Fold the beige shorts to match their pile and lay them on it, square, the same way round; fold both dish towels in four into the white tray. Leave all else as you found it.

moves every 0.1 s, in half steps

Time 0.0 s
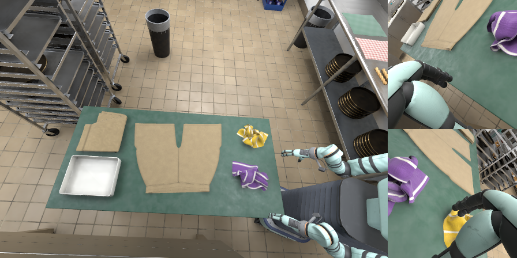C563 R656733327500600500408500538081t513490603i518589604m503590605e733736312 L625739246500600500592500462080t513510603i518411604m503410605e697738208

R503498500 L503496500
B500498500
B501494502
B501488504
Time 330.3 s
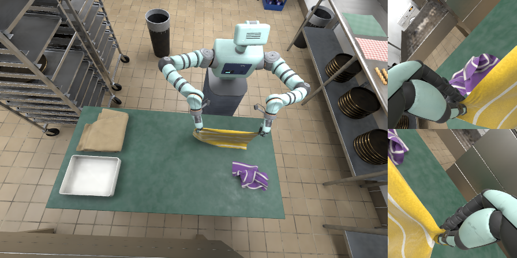C563 R519721362500600500518500402000t512532605i518543606m504541606e470683446 L611721359500600501503499600000t513468605i518457606m505458605e674695422

R500460466500496500500 L500462466
R502464467498496499500 L500464468
R499468470497496500500 L501468471
R500470473499496502500 L500470473
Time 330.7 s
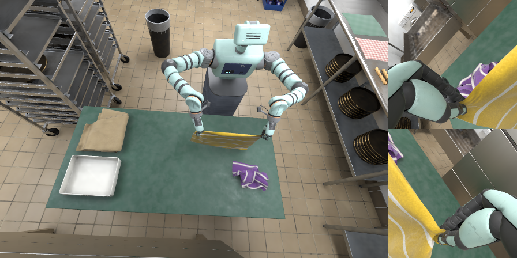C563 R519714355500600500521500402000t512532605i518543606m504541606e475682441 L610714352500600501503499600000t513468605i518457606m505458605e668692420

R501472478499496502500 L501474478498500499500
R501476481 L500478483
R501484491 L501484491
hold
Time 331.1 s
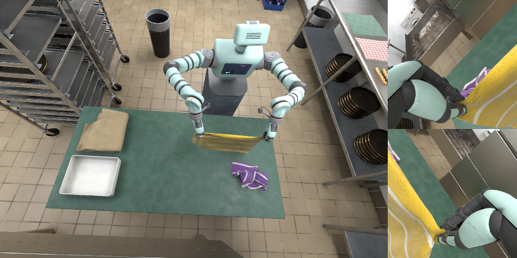C563 R519711351500600500523500403000t512532605i518543606m504541606e478681438 L610711348500600500503500600000t513468605i518457606m505458605e664690420

hold
hold
hold
hold
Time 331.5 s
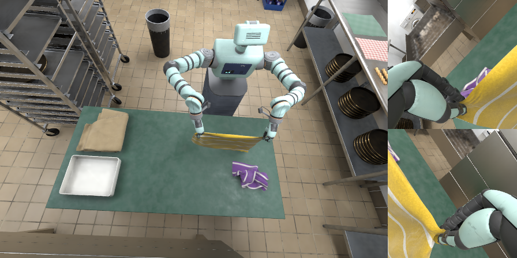C563 R519711351500600500523500403000t512532605i518543606m504541606e478681438 L610711348500600500503500600000t513468605i518457606m505458605e664690420

hold
hold
hold
hold
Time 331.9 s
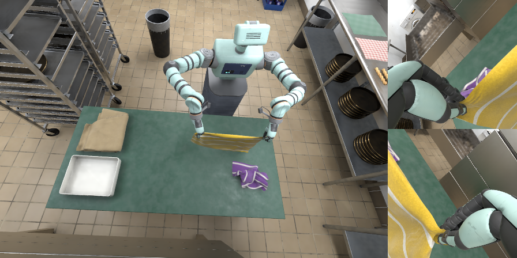C563 R519711351500600500523500403000t512532605i518543606m504541606e478681438 L610711348500600500503500600000t513468605i518457606m505458605e664690420

hold
hold
hold
hold
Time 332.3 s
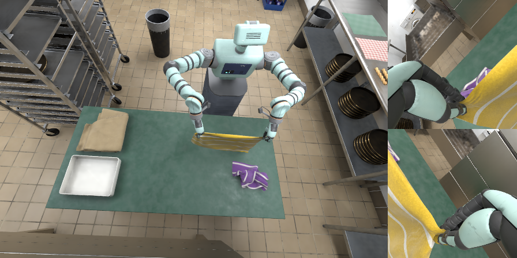C563 R519711351500600500523500403000t512532605i518543606m504541606e478681438 L610711348500600500503500600000t513468605i518457606m505458605e664690420

hold
hold
hold
hold
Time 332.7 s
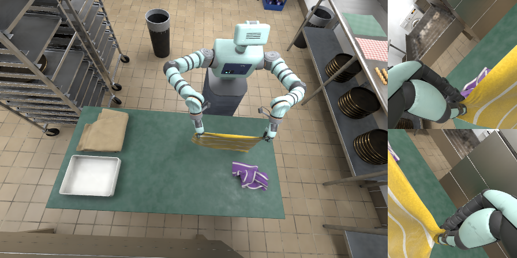C563 R519711351500600500523500403000t512532605i518543606m504541606e478681438 L610711348500600500503500600000t513468605i518457606m505458605e664690420

hold
hold
hold
hold
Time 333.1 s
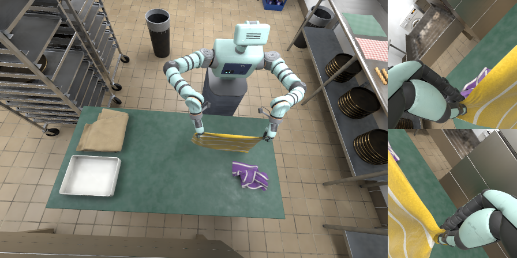C563 R519711351500600500523500403000t512532605i518543606m504541606e478681438 L610711348500600500503500600000t513468605i518457606m505458605e664690420

hold
hold
hold
hold
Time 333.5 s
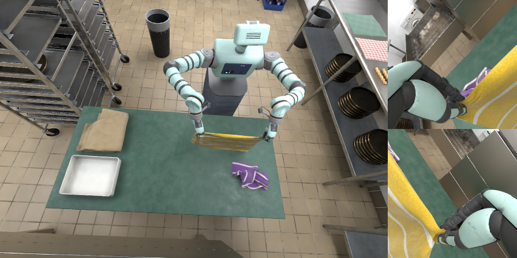C563 R519711351500600500523500403000t512532605i518543606m504541606e478681438 L610711348500600500503500600000t513468605i518457606m505458605e664690420

hold
hold
hold
hold
hold
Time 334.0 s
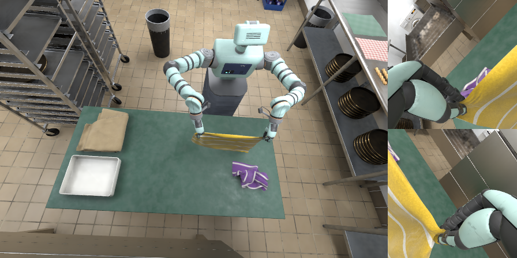C563 R519711351500600500523500403000t512532605i518543606m504541606e478681438 L610711348500600500503500600000t513468605i518457606m505458605e664690420

R502506497 L502500497
R500514493 L503504492
R500518493 L502508494
R502518494 L502508494
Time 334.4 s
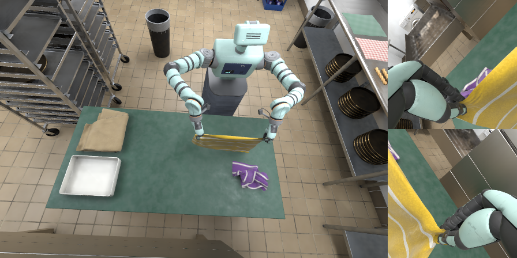C563 R519713350500600500523500403000t512532605i518543606m504541606e479682437 L610712347500600500503500600000t513468605i518457606m505458605e663691419

R501518498 L502508497
R502518501 L502508501
R500518503 L502510504
R502518504501498498500 L501510506
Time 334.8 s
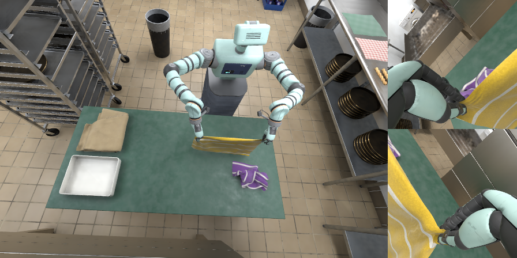C563 R519719349500600500523500403000t512532605i518543606m504541606e478684436 L610715346500600500503500600000t513468605i518457606m505458605e663692419

R503520510 L503514510
R501520516500500500500e492504504 L504516515
R502518521e493502510 L502516521
R504514525e490504510 L501514526
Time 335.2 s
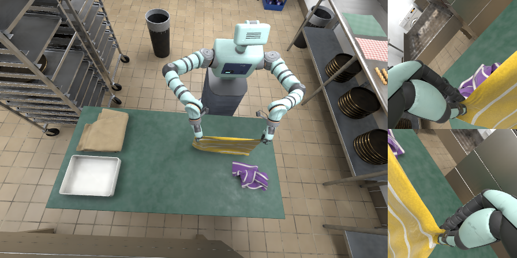C563 R519724351500600500523500403000t512532605i518543606m504541606e476685438 L610719348500600500503500600000t513468605i518457606m505458605e666694419

R503512527e491502509 L503512527
R501508526 L504508525
R502504528500502500500 L503504527
R502504531 L502502531
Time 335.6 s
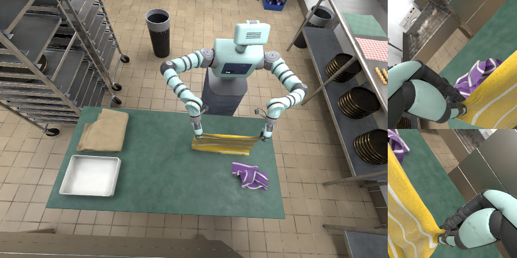C563 R519726356500600500523500403000t512532605i518543606m504541606e473685442 L611721353500600500503500600000t513468605i518457606m505458605e670695421

R503500534 L503502534
R503500534 L503502534
R503502534 L503502534
R503502534500502500500 L503502534
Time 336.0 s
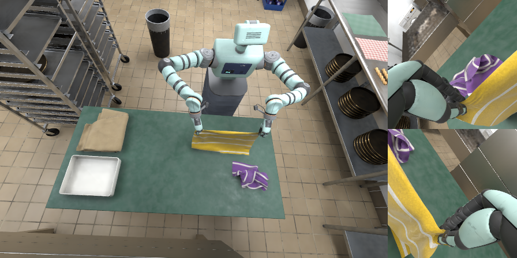C563 R519728364500600500522500402000t512532605i518543606m504541606e469684447 L611723360500600499503501600000t513468605i518457606m505458605e674695422

R503502534 L504502535
R503502534500502500500 L504504535
R503502534 L503504534
R503504534503502500500 L502504536
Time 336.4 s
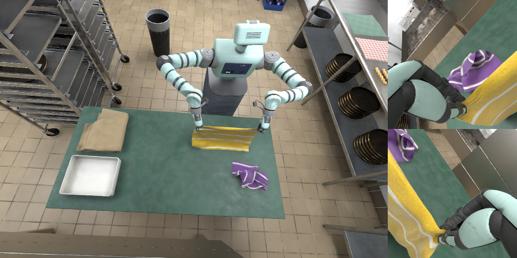C563 R519729371500600499521499402000t512532605i518543606m504541606e466684451 L611724368500600500503500600000t513468605i518457606m505458605e678695424

R503504534503504500500 L503506534
R503504534 L501506533
R501504533500502500500 L502506531502500501500
R502506531500502500500 L502508531
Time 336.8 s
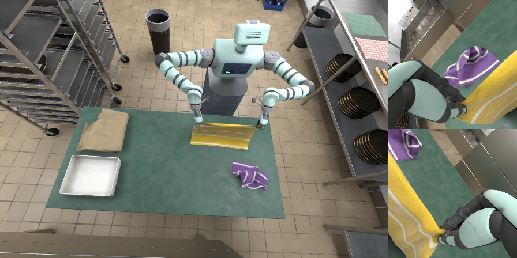C563 R520731378501600500518500402000t512532605i518543606m504541606e464684456 L611726375500600500503500600000t513468605i518457606m505458605e681694426

R502510528502502501500 L504512530
R503512527504502501500 L503514527503500500500e504512501
R503512527 L503516527
R501514526502502501500 L501518526503500500500
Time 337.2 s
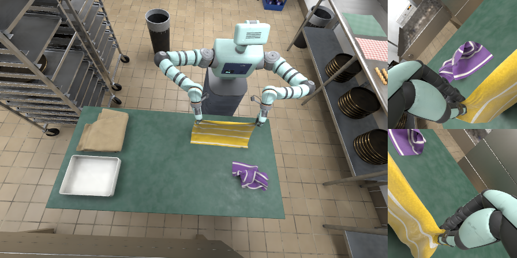C563 R520734383500600502517502401000t512532605i518543606m504541606e463684458 L612730380500600501503499600000t513468605i518457606m505458605e683696427

R501516526502504501500 L501518526504500501500
R501516526503504500500 L501520526
R503516524503502500500 L503520524503500500500
R503518524504502501500 L503520524503500500500
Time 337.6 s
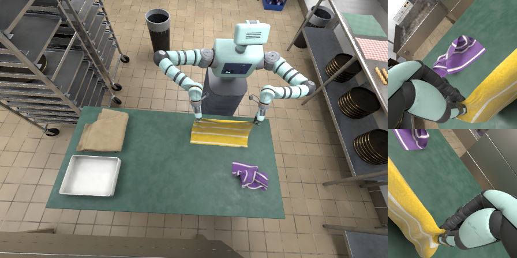C563 R520738389500600503514503401000t512532605i518543606m504541606e461685461 L612735386500600503503497600000t513468605i518457606m505458605e685697427

R503518524 L503520524503500500500
R504516522502502501500 L501520523503500500500
R502514521503502500500 L501518523503500500500
R501514523504502501500 L504516522504500501500
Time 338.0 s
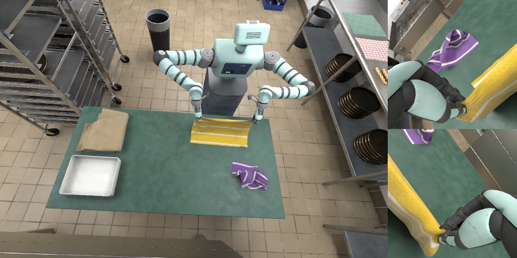C563 R520743393500600505513505401000t512532605i518543606m504541606e461685462 L612740390500600505503495600000t513468605i518457606m505458605e686698428

R501514523504502501500 L504516522
R502514521503502500500 L502516521504500501500
R502514521503502500500 L500516520
R502512521504502501500 L500516520503500500500
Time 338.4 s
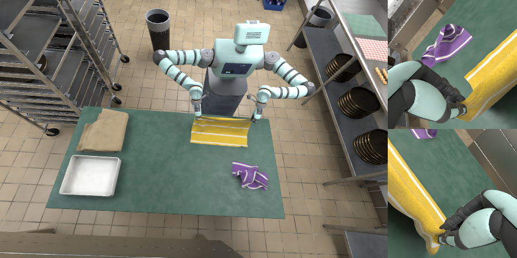C563 R520746398500600508511508401000t512532605i518543606m504541606e460686463 L612744395500600508503492600000t513468605i518457606m505458605e687700428

R502512518504502501500 L502516521503500500500
R502512518504502501500 L503516520504500501500
R502512518 L502514518504500501500
R502512518502502501500 L502514518503500500500
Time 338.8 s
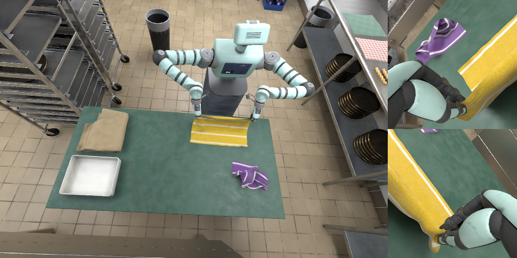C563 R520750402500599511510511401000t512532605i518543606m504541606e460686464 L612748399500599511503489599000t513468605i518457606m505458605e688701429

R502512518504502501500 L500514517503500500500
R501510516504502501500 L501512516503500500500
R501510516503502500500 L503512517503500500500
R502510514502502501500 L501512516504500501500
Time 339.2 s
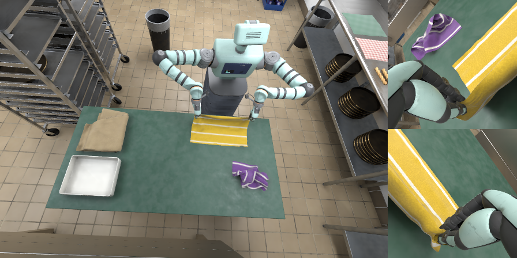C563 R520753405500599514508513401000t512532605i518543606m504541606e459687464 L612752402500599513503487599000t512468605i518457606m505458605e688703429

R502504511502502501500 L500506510
hold
hold
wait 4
R501500496497500500500 L501500496498500499500
